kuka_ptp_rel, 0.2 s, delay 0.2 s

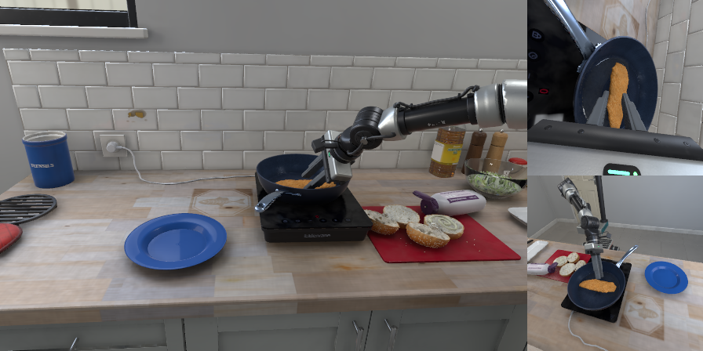R joints -14 46 34 72 126 -32 -30, 691 413 104, 61 31 -73, 76 1 64, 31. Torso joints 144. Camera -166 616 487, 92 -8 -39, -8 -100 2

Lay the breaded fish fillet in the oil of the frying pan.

PTP_REL {A1 2.17, A2 -4.62, A3 2.34, A4 2.74, A5 2.52, A6 -1.94, A7 -1.33}
GRIP(52.1)
